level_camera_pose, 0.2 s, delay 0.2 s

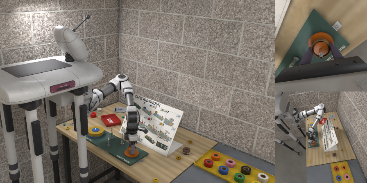R -6 950 1449, 0 100 0, 19 0 -98, 55. Base. Camera 996, 1 36 93, 100 -3 0
R499738612500600500519500402055 B500500500

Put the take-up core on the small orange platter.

R499739612501600500519500402052
